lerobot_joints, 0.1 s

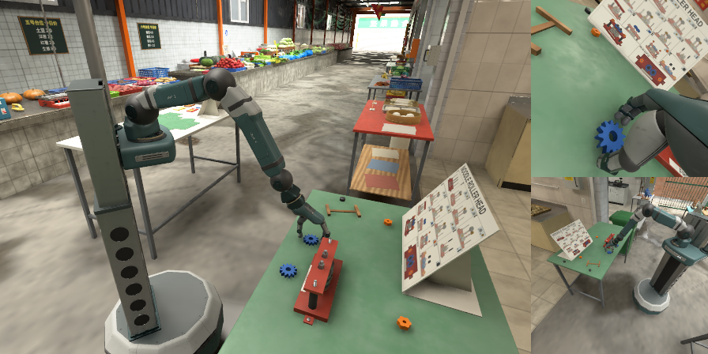R joints 49 66 84 -7 0, 500 -476 19, 0 1 -100, 66 -75 -1, 60, tips 15 9 124, 24 85 125, 6 85 125. Torso joints 729. Base. Camera -21 -1135 652, 41 80 -44, 89 -45 1
{"j1.pos": 48.6, "j2.pos": 66.0, "j3.pos": 84.0, "j4.pos": -6.5, "j5.pos": 0.1, "grip.pos": 63, "thumb_x.pos": 15.1, "thumb_y.pos": 9.3, "thumb_z.pos": 124.5, "index_x.pos": 24.0, "index_y.pos": 84.8, "index_z.pos": 125.3, "middle_x.pos": 6.2, "middle_y.pos": 84.6, "middle_z.pos": 125.4, "t1.pos": 729.4, "forward.pos": 0.0, "left.pos": 0.0, "turn_left.pos": 0.0}

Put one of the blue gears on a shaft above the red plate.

{"j1.pos": 48.6, "j2.pos": 67.0, "j3.pos": 83.3, "j4.pos": -7.0, "j5.pos": 0.1, "grip.pos": 39, "thumb_x.pos": 15.1, "thumb_y.pos": 21.6, "thumb_z.pos": 124.5, "index_x.pos": 23.9, "index_y.pos": 72.4, "index_z.pos": 125.3, "middle_x.pos": 6.2, "middle_y.pos": 72.2, "middle_z.pos": 125.4, "t1.pos": 729.4, "forward.pos": 0.0, "left.pos": 0.0, "turn_left.pos": 0.0}
